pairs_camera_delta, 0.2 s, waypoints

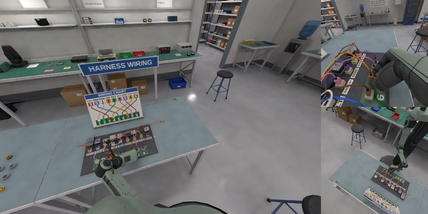R -213 329 846, -14 17 98, 98 -11 16, 3, tips 18 39 149, 22 69 150, 8 54 76, -14 51 68. Base. Head 46 42. Camera 1660, 0 -74 -67

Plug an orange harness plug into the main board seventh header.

position x=+0 y=+5 z=+6 rotation rx=-0.4 ry=+0.1 rz=-0.2 grip=-3 thumb thumb_x=+3 thumb_y=+25 thumb_z=-9 index index_x=+4 index_y=-23 index_z=-10 middle middle_x=+0 middle_y=-1 middle_z=+0 ring ring_x=+0 ring_y=+1 ring_z=-1 | base forward=+0 left=+0 turn_left=+0.0 | head pan=-0.2 tilt=+0.0
